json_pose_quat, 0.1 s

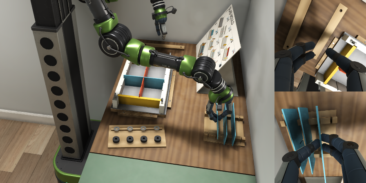R 652 -325 950, 6 -1 -100, -100 0 -6, 0, tips 0 -6 144, 12 8 146, -12 8 146. L 371 176 1010, 11 10 -99, 42 -91 -4, 22, tips 0 20 145, 12 -19 146, -12 -19 146. Base. Camera 496 -1257 1833, -14 75 -64, 98 17 0
{"right": {"position": [0.652, -0.325, 0.950], "rotation": [0.019, -0.706, 0.707, -0.026], "gripper": 0.000, "thumb": [0.000, -0.006, 0.144], "index": [0.012, 0.008, 0.146], "middle": [-0.012, 0.008, 0.146]}, "left": {"position": [0.371, 0.176, 1.010], "rotation": [0.035, -0.974, -0.214, -0.064], "gripper": 0.022, "thumb": [0.000, 0.020, 0.145], "index": [0.012, -0.019, 0.146], "middle": [-0.012, -0.019, 0.146]}, "base": [0.000, 0.000, 0.000]}

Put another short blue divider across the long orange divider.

{"right": {"position": [0.626, -0.302, 0.989], "rotation": [0.015, -0.762, 0.647, -0.017], "thumb": [0.000, 0.017, 0.130], "index": [0.012, -0.012, 0.136], "middle": [-0.012, -0.012, 0.136]}}
